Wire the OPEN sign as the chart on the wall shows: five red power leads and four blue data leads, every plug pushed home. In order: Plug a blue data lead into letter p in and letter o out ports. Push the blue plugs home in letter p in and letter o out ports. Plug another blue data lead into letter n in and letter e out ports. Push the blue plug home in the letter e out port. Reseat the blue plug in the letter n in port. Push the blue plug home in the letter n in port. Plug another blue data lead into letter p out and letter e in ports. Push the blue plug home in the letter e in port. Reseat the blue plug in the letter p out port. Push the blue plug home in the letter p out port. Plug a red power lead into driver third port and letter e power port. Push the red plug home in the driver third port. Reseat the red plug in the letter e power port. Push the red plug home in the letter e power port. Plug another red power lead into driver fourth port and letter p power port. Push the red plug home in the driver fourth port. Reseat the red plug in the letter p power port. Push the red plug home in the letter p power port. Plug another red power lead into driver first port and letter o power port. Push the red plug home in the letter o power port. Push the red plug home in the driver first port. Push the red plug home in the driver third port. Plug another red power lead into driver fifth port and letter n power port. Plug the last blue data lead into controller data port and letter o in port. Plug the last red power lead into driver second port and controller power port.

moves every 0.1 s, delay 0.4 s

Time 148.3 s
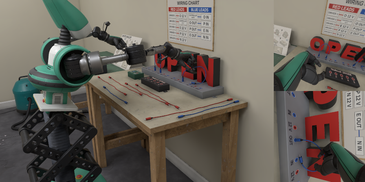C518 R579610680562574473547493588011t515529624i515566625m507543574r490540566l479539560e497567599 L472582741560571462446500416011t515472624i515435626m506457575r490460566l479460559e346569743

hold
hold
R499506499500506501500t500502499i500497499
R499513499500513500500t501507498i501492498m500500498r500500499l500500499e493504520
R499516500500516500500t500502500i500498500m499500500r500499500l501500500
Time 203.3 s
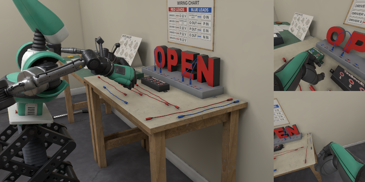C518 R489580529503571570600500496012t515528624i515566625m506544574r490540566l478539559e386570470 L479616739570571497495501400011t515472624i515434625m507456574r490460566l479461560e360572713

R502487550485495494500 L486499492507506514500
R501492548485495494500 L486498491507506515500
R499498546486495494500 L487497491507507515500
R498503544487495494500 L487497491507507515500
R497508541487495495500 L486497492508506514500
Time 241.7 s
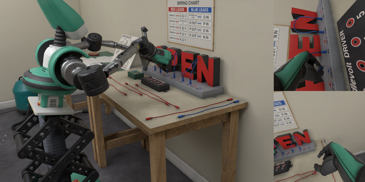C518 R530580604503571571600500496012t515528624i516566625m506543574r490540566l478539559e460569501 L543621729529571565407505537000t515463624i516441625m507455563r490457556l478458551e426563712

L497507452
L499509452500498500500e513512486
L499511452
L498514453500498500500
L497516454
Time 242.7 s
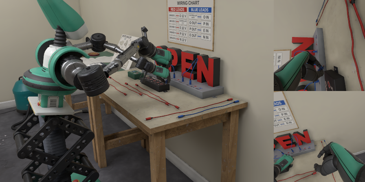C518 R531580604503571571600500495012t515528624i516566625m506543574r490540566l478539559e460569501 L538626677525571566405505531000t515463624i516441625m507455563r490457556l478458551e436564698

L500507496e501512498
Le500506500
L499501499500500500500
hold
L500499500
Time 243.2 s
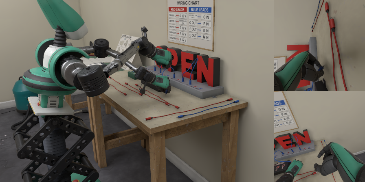C518 R531580604503571571600500495012t515528624i516566625m506543574r490540566l478539559e460569501 L537636663524571567405505530000t515463624i516441625m507455563r490457556l478458551e441572689

hold
hold
L500504500
L500508500e500510500
L500507499e499512501
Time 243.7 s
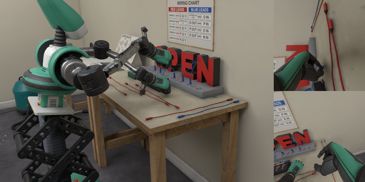C518 R531580604503571571600500495012t515528624i516566625m506543574r490540566l478539559e460569501 L537637662524571567405504530000t515463624i516441625m507455563r490457556l478458551e441573689

L500504500e499509502
L499502500e499505501
hold
hold
hold
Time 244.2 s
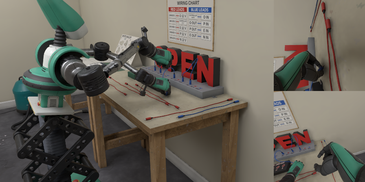C518 R531580604503571571600500495012t515528624i516566625m506543574r490540566l478539559e460569501 L537639662524571567405504530000t515463624i516441625m507455563r490457556l478458551e441576689

Lt502489496i502511496
Lt501496499i501504499
Lt500501500i500499500
Lt500502500i500499500
Lt500502500i499498500
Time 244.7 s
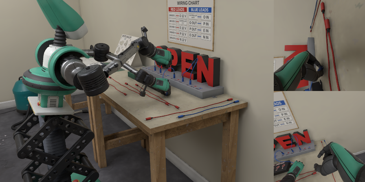C518 R530580604503571571600500495012t515528624i516566625m506543574r490540566l478539559e460569501 L537640662524571567405505530000t514463624i516441625m507455563r490457556l478458551e441577689

Lt501502500i500498500
Lt501507500i500494500m500500502r500501501l500501501
Lt501509500i499493500r500501502l501503503
Lt502509500i499493500m500501507r500502506l500501504
Lt502507500m500501504r500501504l500501503
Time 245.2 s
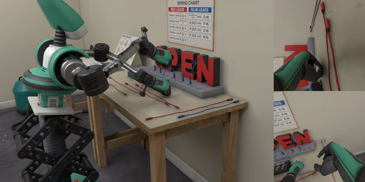C518 R530580604503571571600500495012t515528624i516566625m506543574r490540566l478539559e460569501 L537640662524571567405505530002t514465624i516439626m507455563r490457556l478458551e441577689

Li500501500m499501507l501500505
Lt503504501i500503500m499500505r500502503
L500499500t504502501m500500505r500502503l501500504
L499495497i500502500m500500502r500501503
L497489492m500500501
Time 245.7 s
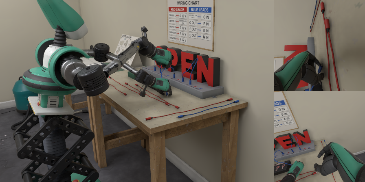C518 R531580604503571571600500495012t515528624i516566625m506543574r490540566l478539559e460569501 L537640662524571567405504530013t513472624i515431626m507456568r490459561l478460554e441577689

L495479485t501499501m500500501r500499501
L494473482t499497500r500499501e501496499
L496481487t498497500r500499501e500501500
hold
L500499500r500500501
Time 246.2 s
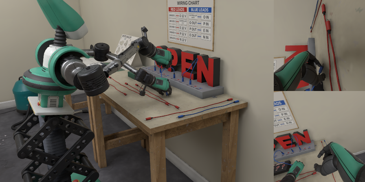C518 R531580604503571571600500495012t515528624i516566625m506543574r490540566l478539559e460569501 L536638661524571567405504530015t517475624i515434626m506457574r490461564l479461559e441577689

Lt500499500
L499498500
L499489501500501500500
L499480501500503500500
L496475503500508500500
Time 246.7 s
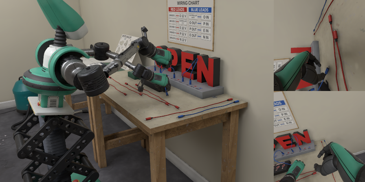C518 R531580604503571571600500495012t515528624i516566625m506543574r490540566l478539559e460569501 L534631656524571567405504530012t515472625i515434626m507457574r490460566l479461559e441576689

L494474504500512500500
L493481506500514500500
L493492505500515500500
L493499505499515500500e485495523
L493501505499515500500
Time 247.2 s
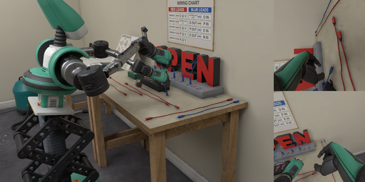C518 R531580604503571571600500495012t515528624i516566625m506543574r490540566l478539559e460569501 L534623656528571565407504535011t515472625i515434626m507457574r490460566l479461559e439572693

L494500504500512500500
L496499503500509500500
L498498502
L499499501500502501500
hold
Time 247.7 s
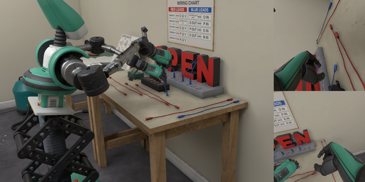C518 R531580604503571571600500496012t515528624i516566625m506543574r490540566l478539559e460569501 L531619658545570555420505560011t515472625i515434626m507457574r490460566l479461559e432568706

L500499501500501500500
hold
hold
hold
B501507500
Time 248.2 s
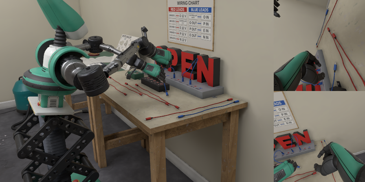C518 R531580604503571571600500495012t515528624i516566625m506543574r490540566l478539559e460569501 L530618659549571551426504567011t515472625i515434626m507457574r490460566l479461559e429568709

B503520500
B505533500
B507545500
B508553500
B508558500
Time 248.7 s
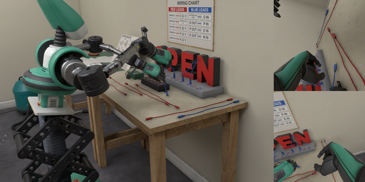C518 R530580605503570571600500496012t515528624i516566625m506543574r490540566l478539559e460569502 L530618660550570551426504567011t515472625i515434626m507457574r490460566l479461559e429568711

B508559501
B508557500
B508551500
B506542500
B504529500
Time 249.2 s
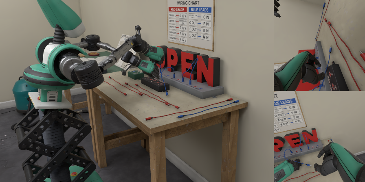C518 R522580629503571571600500496012t515528624i516566625m506543574r490540566l478539559e452569526 L521618684550571550426504567011t515472625i515434626m507457574r490460566l479461559e420568734

B502515500
hold
L501500496
hold
hold
